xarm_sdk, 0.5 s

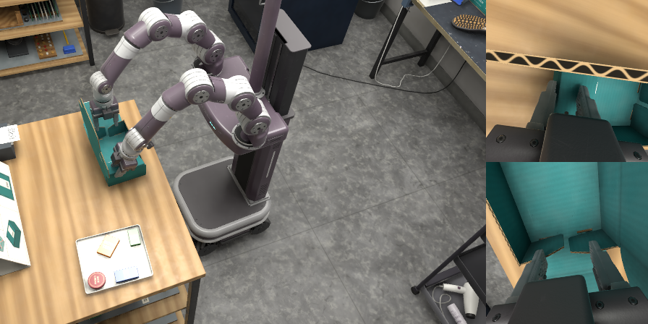R 508 -116 881, 3 0 -100, 100 -1 3, 62. L 537 98 884, 30 -21 -93, -3 -98 22, 31. Base. Camera 769 1115 2400, -36 -47 -81, -88 45 13
right.set_servo_cartesian([507.9, -116.5, 881.5, 178.5, 0.0, 89.3])
right.set_gripper_position(564)
left.set_servo_cartesian([537.1, 98.3, 883.8, 167.0, -17.3, 2.1])
left.set_gripper_position(284)
base.move(0.0, 0.0, 0.0)

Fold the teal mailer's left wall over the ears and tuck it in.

right.set_servo_cartesian([506.0, -117.0, 870.1, 178.4, -0.1, 89.1])
right.set_gripper_position(566)
left.set_servo_cartesian([536.4, 96.3, 871.3, 178.4, -26.5, -1.1])
left.set_gripper_position(282)
base.move(-0.1, 0.1, 0.0)
